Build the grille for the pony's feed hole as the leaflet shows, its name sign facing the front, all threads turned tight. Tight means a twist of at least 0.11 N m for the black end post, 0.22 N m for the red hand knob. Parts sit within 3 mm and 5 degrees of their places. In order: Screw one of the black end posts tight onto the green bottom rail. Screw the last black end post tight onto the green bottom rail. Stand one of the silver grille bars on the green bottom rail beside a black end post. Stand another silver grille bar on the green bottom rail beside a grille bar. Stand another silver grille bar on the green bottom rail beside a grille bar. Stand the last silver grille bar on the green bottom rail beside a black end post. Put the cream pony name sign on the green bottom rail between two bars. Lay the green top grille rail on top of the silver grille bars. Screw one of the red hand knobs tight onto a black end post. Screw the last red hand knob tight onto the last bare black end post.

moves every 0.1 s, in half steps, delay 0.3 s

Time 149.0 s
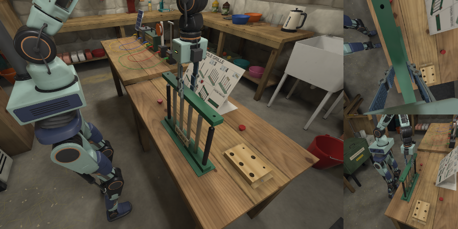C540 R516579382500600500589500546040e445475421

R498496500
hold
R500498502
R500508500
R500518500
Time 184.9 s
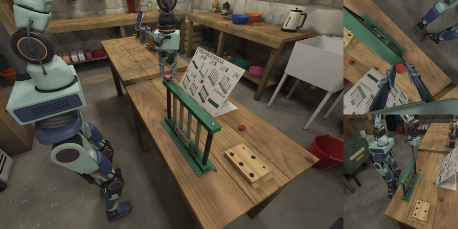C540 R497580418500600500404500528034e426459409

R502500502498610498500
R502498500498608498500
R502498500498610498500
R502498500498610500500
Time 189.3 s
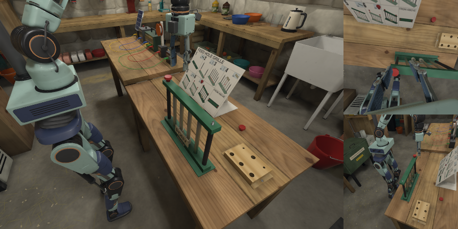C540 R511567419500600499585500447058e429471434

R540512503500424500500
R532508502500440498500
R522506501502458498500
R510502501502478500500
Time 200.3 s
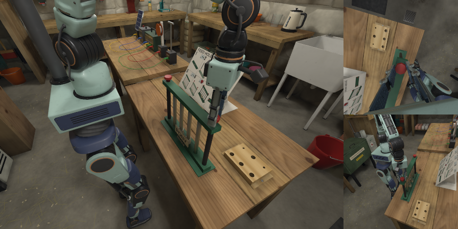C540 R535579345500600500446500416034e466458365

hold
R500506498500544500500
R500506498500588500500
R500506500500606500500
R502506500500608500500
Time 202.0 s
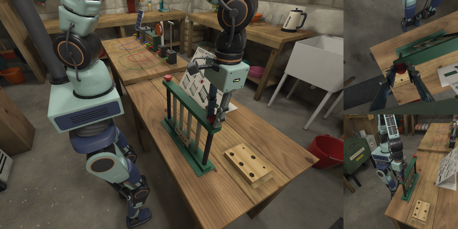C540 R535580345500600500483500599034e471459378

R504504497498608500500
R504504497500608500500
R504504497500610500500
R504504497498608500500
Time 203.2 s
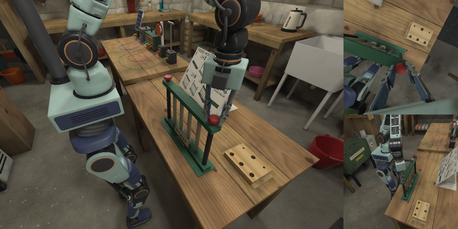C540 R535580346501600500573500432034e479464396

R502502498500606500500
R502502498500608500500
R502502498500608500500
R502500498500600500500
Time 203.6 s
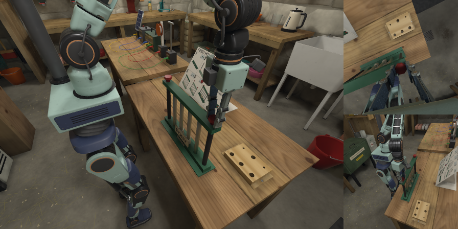C540 R535580345501600500513500401034e483469404

R502500498500564500500
R502500498500524500500
hold
hold
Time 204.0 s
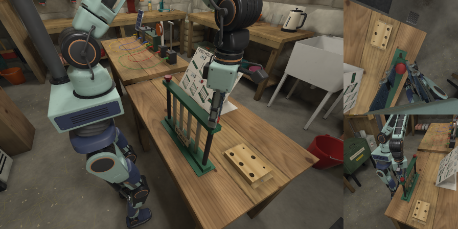C540 R535580345500600500443500418034e487475410

R502500498500500500514
hold
hold
hold
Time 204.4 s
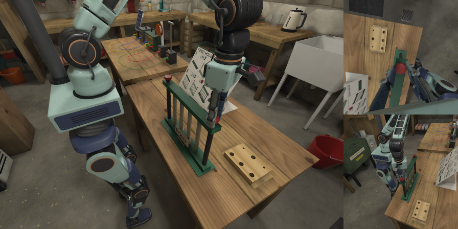C540 R535580345500600500439500421036e487475410

R500500502500494500500
R500502500500454500500
R498502500500412500500
R498500498500392500500
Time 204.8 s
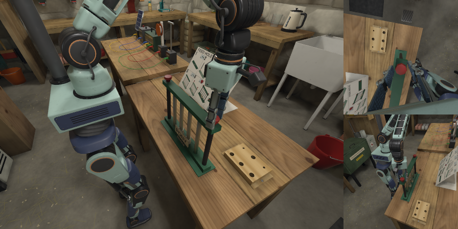C540 R535580345500600500439500420048e487475410

R500498500500390500500e480474467
R502498502500388500500
R500500500500390500500
R500500498500390500500
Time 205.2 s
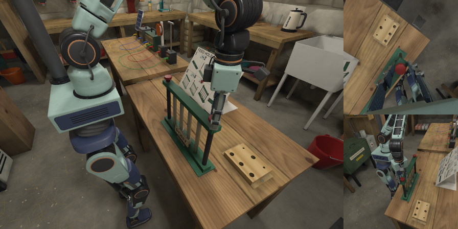C540 R535580345500600500500500400048e483469403

R500500500500390500500
R500500500500388500500
R498500500500388500500
R500500500500388500500
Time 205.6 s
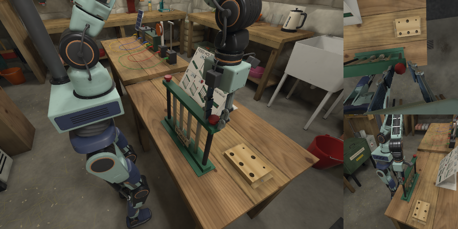C540 R535580345500600500574499432048e479464395

R500500502500390500500
R500500500500390500500
R500500500500388502500
R500500500500388502500
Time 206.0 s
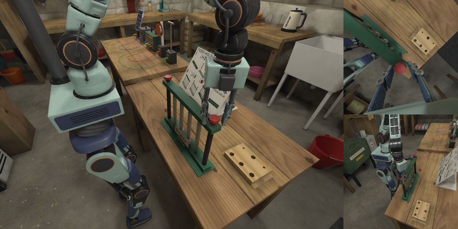C540 R535580345501600500600499509048e475461388

R500500500500386500500
R500500500502388500500
R500500500502390500500
R502500500500388500500
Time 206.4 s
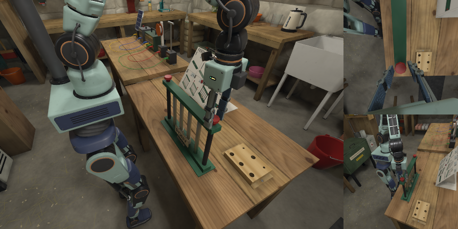C540 R535580345500600500559500581048e473459381

R500500500500390500500
R498500500500390500500
R500500500500388500500
R500500500500390500500
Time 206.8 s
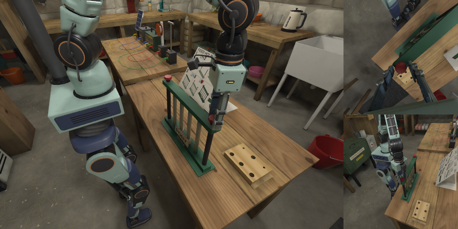C540 R535580345500600500480500598048e471459376

R500500500500388500500
R500502500500390500500
R500502500500386500500
R500500500500388500500
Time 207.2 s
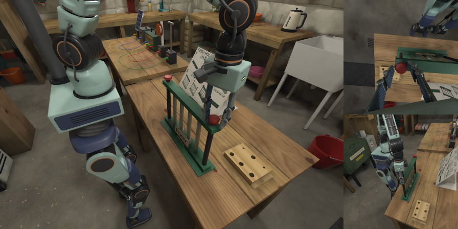C540 R535580345500600500414500551048e469458372

R500498500500390500500
R498500500500390500500e495500489
R500500500500394500500
R500500500500428500500
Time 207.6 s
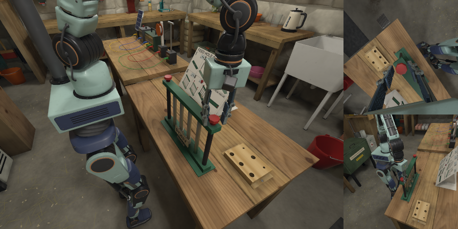C540 R535580345500600500405500470048e468458368

R500500500500468500460
R500500500500490500460
R500500500500498500460
R500500500500500500460
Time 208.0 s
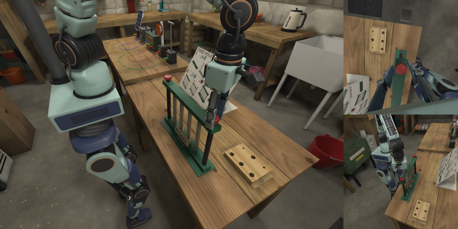C540 R535580345500600500441500419048e467458366

hold
hold
R500500500500508500500
R500500500500546500500
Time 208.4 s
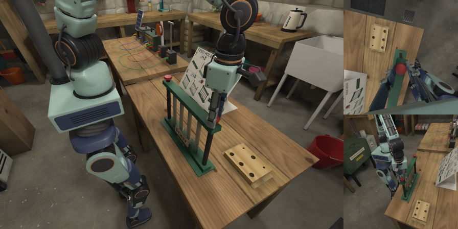C540 R535580345500600500443500418034e467458366

R500500500500584500500
R500500500500602500500
R500500500500606500500
R500500500500608500500
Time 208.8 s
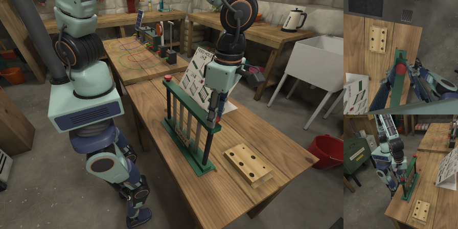C540 R535580345500600500426500433034e468458367

R502500502500606500500
R502500502500606500500
R502500500500606500500
R504500501500606498500
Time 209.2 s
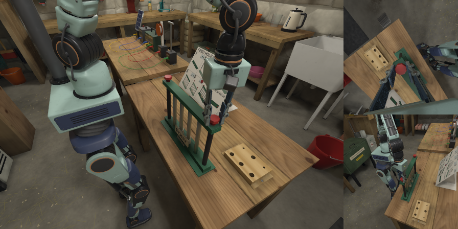C540 R535580345500600500401500515034e469458371

R504500501500608498500
R504500501500606500500
R504500501500606500500
R504500499498608500500
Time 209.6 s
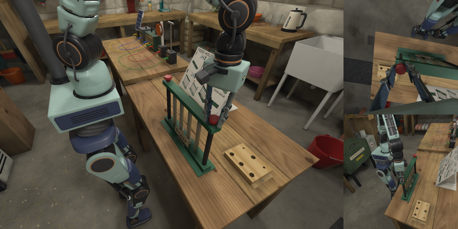C540 R534580345500600500434500575034e470458375

R506498499498604500500
R506498499498606498500
R504498497498608498500
R504498497498606500500
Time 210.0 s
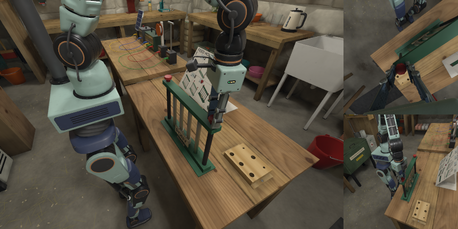C540 R534580346500600500507500600034e472459379

R504498497498604500500
R504498497498604500500e514510532
R505498495498606500500
R505498495498606500500
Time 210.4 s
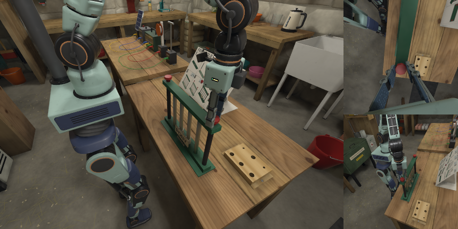C540 R535580346500600501576500565034e474460384

R503498494498606500500
R503498494498606500500
R503498494498604500500
R501498494498606500500
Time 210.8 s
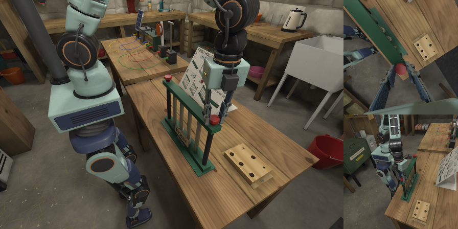C540 R535581346500600501600500491034e477462391

R501498496500606500500
R501496496500606500500
R501496496500608502500
R501496496500604502500
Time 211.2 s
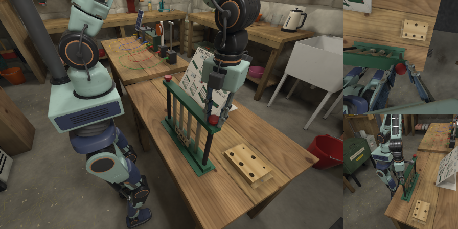C540 R535581346501600500563500423034e480466397

R500496498500606500500e525532542
R500496498500606500500
R500496498500598500500
R500496500500560500500
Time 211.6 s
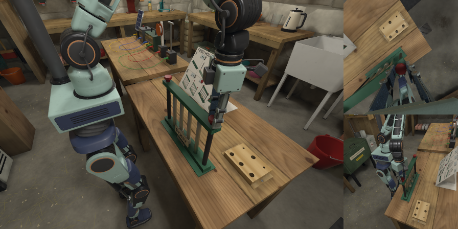C540 R535581345500600500489500401034e484471406

R500496500500522500500
R500496500500504500500
hold
R500496500500500500514
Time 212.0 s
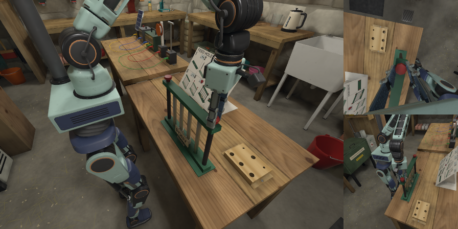C540 R535581345500600500437500422034e487476411

hold
hold
hold
R500500500500492500500
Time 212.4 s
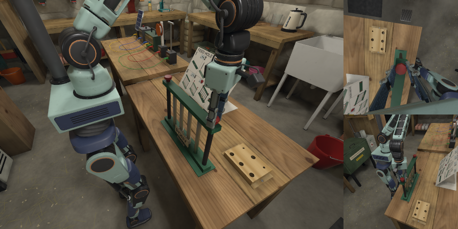C540 R535580345500600500437500423047e487476411

R500500500500454500500
R498502500500412500500
R498502500500392500500
R500500500500390500500
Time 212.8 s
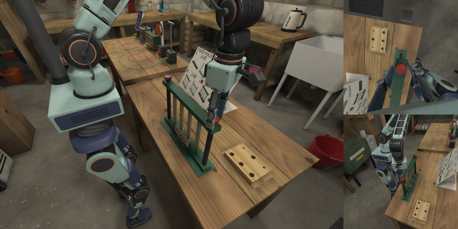C540 R535580345500600500457500410048e486475409

R500498500500388500500
R500498500500390500500
R500500500500390500500
R500500500500388500500
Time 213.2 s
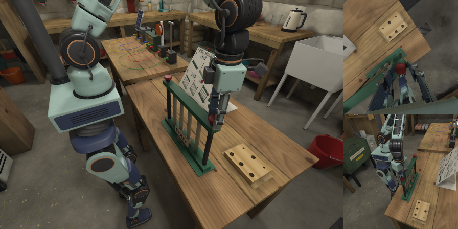C540 R535580345500600500538500407048e482468401

R500500500500388500500
R500500500500388500500
R500500500500388500500
R500500500500388500500
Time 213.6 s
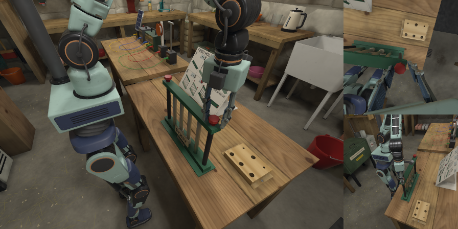C540 R535580345501600500590499456048e477463393

R500500500500390500500
R500500500500390502500
R500500500500388502500
R500500500500388500500
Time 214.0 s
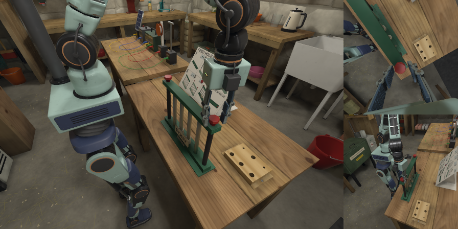C540 R535580345501600500593499538048e474460386

R500500500500390500500
R498500500500390500500
R500500500502390500500
R500500500502388500500
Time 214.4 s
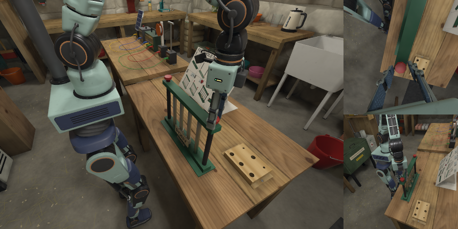C540 R535580345500600500534500594048e472459380

R500500500500388500500
R500500502500388500500
R500500502500388500500e496500487
R500500500500388500500
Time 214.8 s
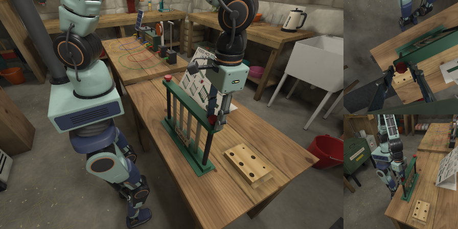C540 R535580345500600500444500583048e470458375

R500500500500388500500
R500500498500390500500
R500500498500388500500
R500500500500388500500
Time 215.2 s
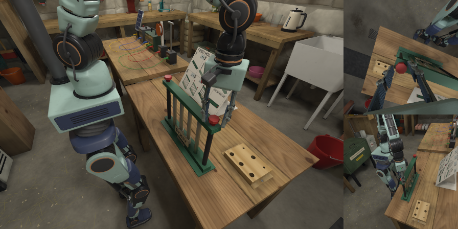C540 R535580345500600500403500524048e469458371

R500500502500390500500
R500500500500396500500
R500500500500428500500
R500500500500462500460
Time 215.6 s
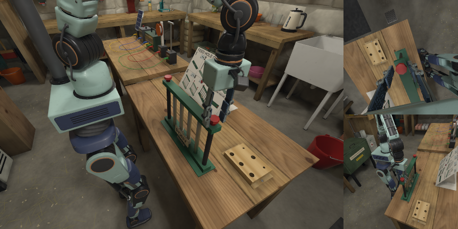C540 R535580345500600500417500444048e468458367

R498500500500486500460
R500500500500496500460
R500500500500500500463
hold
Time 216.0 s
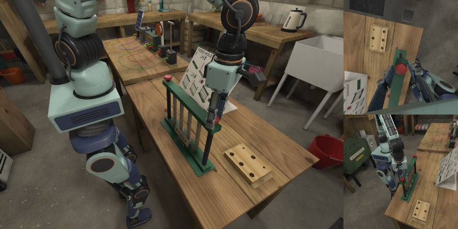C540 R535580345500600500443500418035e467458365

hold
R500500500500508500500
R500500500500546500500
R500500500500584500500
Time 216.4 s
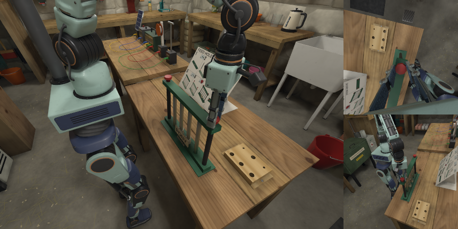C540 R535580345500600500443500418034e467458365

R500500500500602500500
R500500500500606500500
R502500500500604498500
R502500500500606498500
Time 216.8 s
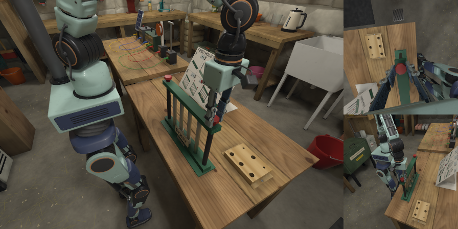C540 R535580345500600500409500458034e468458368

R502500500500604498500
R502500500500606498500
R504500501498606500500
R504500501498606500500
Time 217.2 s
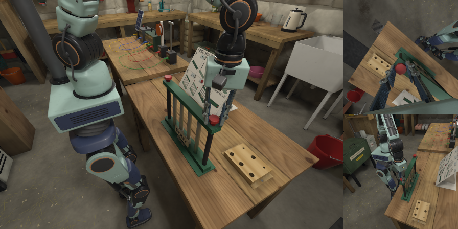C540 R535580345500600500406500535034e469458372

R504500501498604498500
R504500501498604498500
R504500499498608498500
R504498499498606498500
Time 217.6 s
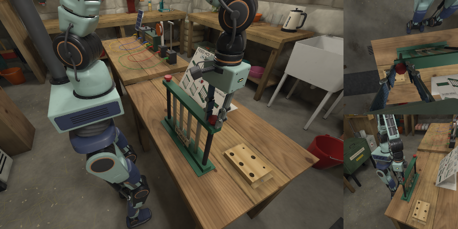C540 R534580345500600500459499591034e471459376

R506498499498606500500e510506530
R506498497498604500500
R504498497498604500500
R504498497498608500500
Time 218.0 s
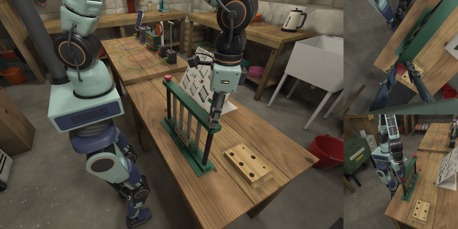C540 R534580346500600501537499593034e472459380

R504498497498606500500
R504498497498604500500
R505498495498606500500
R503498494498604502500
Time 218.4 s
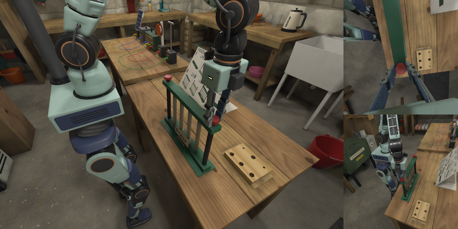C540 R535580346500600501592499539034e474461386

R503498494498608502500
R503498494498608502500
R501498494500606502500e521520539
R501498496500606502500
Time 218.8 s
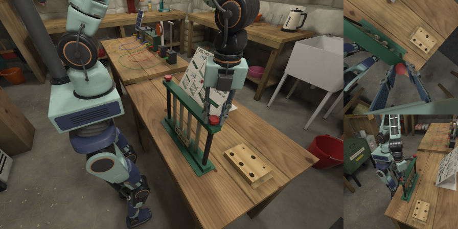C540 R535581346501600501592499462034e477463392

R501496496500608502500
R501496496500606502500
R501496496500606500500
R500496498500606500500
